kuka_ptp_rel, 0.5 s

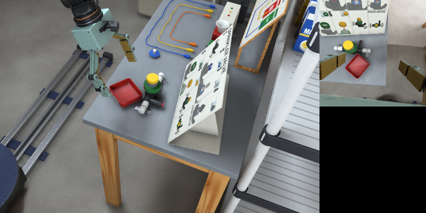R joints -30 38 121 -92 12 -57, 729 316 188, 41 -1 -91, -6 -100 -1, 176. Torso joints 228. Camera 1111 -443 1083, -18 60 -78, 93 36 6

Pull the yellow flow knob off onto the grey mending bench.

PTP_REL {A1 -4.79, A2 1.13, A3 -2.26, A4 -8.69, A5 4.54, A6 8.74}
